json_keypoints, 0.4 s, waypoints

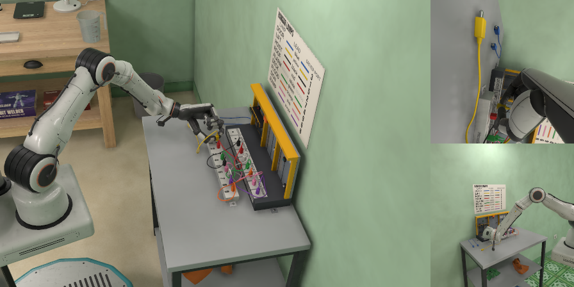R 757 148 854, 29 -84 -46, 96 27 12, 0, tips 24 51 155, 26 79 157, 9 64 88, -15 62 79, -32 60 72. Base. Camera 66 -1074 2033, 37 66 -65, 89 -45 4
{"arm": {"points": [722.0, 248.4, 909.5, 747.3, 145.4, 852.5, 766.4, 150.7, 854.8], "thumb": [23.7, 51.3, 154.7], "index": [25.8, 78.7, 157.4], "middle": [9.2, 63.7, 88.4], "ring": [-14.8, 61.6, 78.9], "little": [-31.5, 59.7, 71.7]}, "base": [0.0, 0.0, 0.000]}

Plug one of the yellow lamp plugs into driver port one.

{"arm": {"points": [719.8, 247.8, 901.2, 746.8, 145.1, 844.2, 766.9, 151.0, 847.2], "thumb": [25.1, 61.5, 150.5], "index": [28.5, 67.1, 151.4], "middle": [9.2, 63.3, 89.4], "ring": [-14.3, 60.9, 79.6], "little": [-30.3, 58.8, 73.0]}, "base": [-0.1, 0.1, 0.000]}
